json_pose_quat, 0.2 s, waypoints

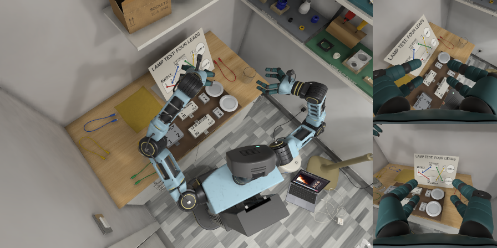R 392 -298 413, 81 46 -37, 50 -87 0, 64, tips 19 -40 131, 19 41 131, -19 41 131, -19 -41 131. L 505 -17 477, 56 -45 -70, -65 -76 -2, 41, tips 19 27 112, 19 -30 115, -19 -30 114, -19 30 114. Base. Camera 44 251 1260, 32 -15 -94, -41 -91 0
{"right": {"position": [0.392, -0.298, 0.413], "rotation": [0.145, -0.799, -0.214, -0.543], "gripper": 0.064, "thumb": [0.019, -0.040, 0.131], "index": [0.019, 0.041, 0.131], "middle": [-0.019, 0.041, 0.131], "ring": [-0.019, -0.041, 0.131]}, "left": {"position": [0.505, -0.017, 0.477], "rotation": [0.124, 0.863, -0.321, 0.369], "gripper": 0.041, "thumb": [0.019, 0.027, 0.112], "index": [0.019, -0.030, 0.115], "middle": [-0.019, -0.030, 0.114], "ring": [-0.019, 0.030, 0.114]}, "base": [0.000, 0.000, 0.000]}

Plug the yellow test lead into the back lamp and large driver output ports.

{"right": {"position": [0.392, -0.299, 0.412], "rotation": [0.146, -0.799, -0.215, -0.543], "gripper": 0.037, "thumb": [0.019, -0.030, 0.130], "index": [0.019, 0.026, 0.129], "middle": [-0.019, 0.026, 0.129], "ring": [-0.019, -0.026, 0.129]}, "left": {"position": [0.553, -0.010, 0.468], "rotation": [0.004, 0.896, -0.217, 0.388], "gripper": 0.028, "thumb": [0.019, 0.022, 0.109], "index": [0.019, -0.021, 0.109], "middle": [-0.019, -0.022, 0.109], "ring": [-0.019, 0.021, 0.109]}}
